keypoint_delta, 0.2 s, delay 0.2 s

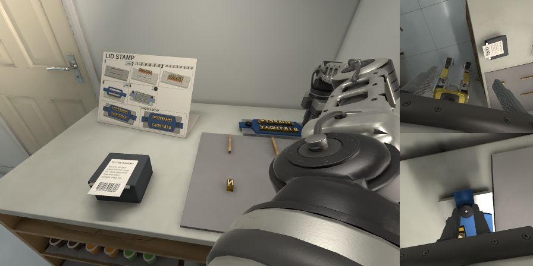R 422 379 590, 0 100 0, -8 0 -100, 25. L -271 5 155, 0 100 0, 58 0 82, 110. Base. Head -55 35. Camera 1281, 0 58 82, 100 0 0

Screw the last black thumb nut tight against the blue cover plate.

R500500499524500472477500528 L500500500 B500500500
